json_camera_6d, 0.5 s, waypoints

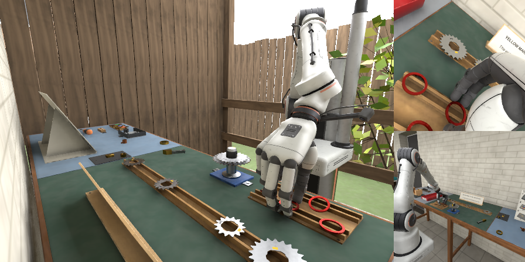R 217 165 508, 2 97 22, -78 15 -60, 43, tips 21 33 177, 34 97 178, 9 97 178, -14 58 93, -30 56 84. Base. Camera 302, -2 -97 -22
{"arm": {"position": [0.217, 0.165, 0.508], "rotation": [0.623, 0.163, -0.765, -0.782, 0.155, -0.604], "gripper": 0.043, "thumb": [0.021, 0.033, 0.177], "index": [0.034, 0.097, 0.178], "middle": [0.009, 0.097, 0.178], "ring": [-0.014, 0.058, 0.093], "little": [-0.030, 0.056, 0.084]}, "base": [0.000, 0.000, 0.000]}

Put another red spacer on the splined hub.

{"arm": {"position": [0.217, 0.165, 0.508], "rotation": [0.623, 0.164, -0.765, -0.782, 0.152, -0.604], "gripper": 0.023, "thumb": [0.022, 0.040, 0.176], "index": [0.033, 0.093, 0.178], "middle": [0.009, 0.094, 0.177], "ring": [-0.014, 0.058, 0.089], "little": [-0.030, 0.056, 0.080]}, "base": [0.000, 0.000, 0.000]}
